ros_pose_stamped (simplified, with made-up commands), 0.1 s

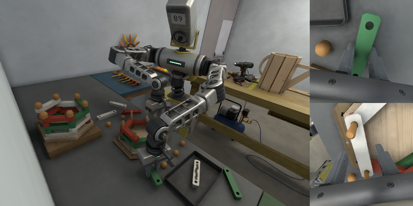R 370 46 88, 0 0 -100, 97 -23 0, 50. L 604 185 32, 0 0 -100, 88 -48 0, 24. Base. Camera 956 367 553, -76 -43 -48, -53 84 9
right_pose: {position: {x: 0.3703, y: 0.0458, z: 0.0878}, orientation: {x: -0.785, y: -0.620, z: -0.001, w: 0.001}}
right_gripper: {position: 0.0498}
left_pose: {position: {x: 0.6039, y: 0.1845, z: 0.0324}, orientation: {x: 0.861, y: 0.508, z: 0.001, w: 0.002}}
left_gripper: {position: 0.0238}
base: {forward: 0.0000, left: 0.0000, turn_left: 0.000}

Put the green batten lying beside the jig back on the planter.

right_pose: {position: {x: 0.3674, y: 0.0331, z: 0.1078}, orientation: {x: -0.782, y: -0.623, z: -0.001, w: 0.001}}
left_pose: {position: {x: 0.6030, y: 0.1842, z: 0.0674}, orientation: {x: 0.874, y: 0.485, z: 0.001, w: 0.002}}
left_gripper: {position: 0.0014}
base: {forward: -0.0001, left: 0.0000, turn_left: 0.000}
